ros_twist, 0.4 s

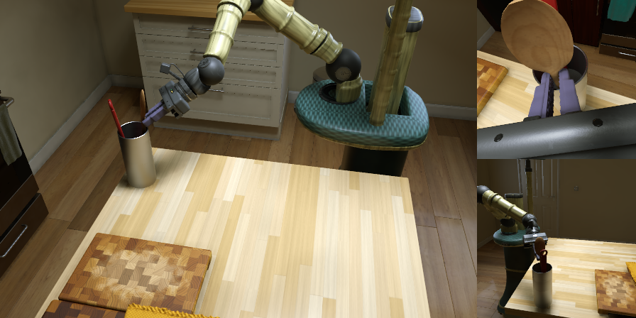R 591 421 210, 73 45 -51, 53 -85 1, 9. Camera 137 1347 874, 16 -76 -63, -98 -20 -1

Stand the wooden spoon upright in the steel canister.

twist: {linear: {x: 0.004, y: -0.001, z: -0.003}, angular: {x: 0.00, y: 0.00, z: 0.00}}
gripper: {position: 0.049}
